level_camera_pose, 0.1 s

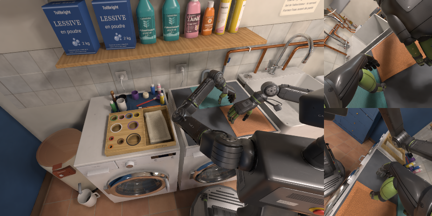R 402 683 549, -1 100 0, -99 -1 -17, 57, tips 15 11 124, 21 83 126, 4 83 125, -13 83 122, -28 85 110. L 375 683 704, -1 100 0, -99 -1 -16, 57, tips 15 -11 125, 21 -83 125, 4 -82 125, -13 -83 122, -28 -85 109. Base. Camera 788, -3 72 70, 100 5 0
R601671387499600500401499483057t500500500i500500500m500500500r500500500l500500500 L594671426499600500401499484057t500500500i500500500m500500500r500500500l500500500 B500500500

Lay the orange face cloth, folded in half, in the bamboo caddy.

Ri500499500 Ll500501500 B519454501
